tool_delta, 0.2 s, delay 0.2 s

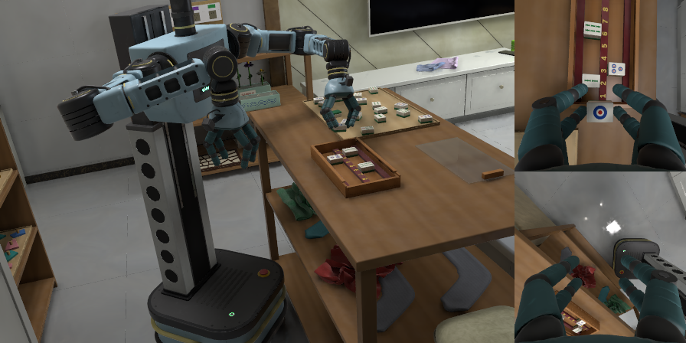R -105 460 1072, 0 100 0, -89 0 45, 56, tips 19 -36 131, 19 36 131, -19 36 131, -19 -36 131. L 195 545 1456, -3 90 -43, -96 -14 -24, 33, tips 19 24 131, 19 -25 131, -19 -26 132, -19 26 132. Base. Camera 648, -5 42 91, 99 11 0

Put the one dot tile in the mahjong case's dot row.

R500500500t500500500i500499500m500500500r500500500 L506543541496501500501t500501500i500500499m500506498r500494498 B500500500
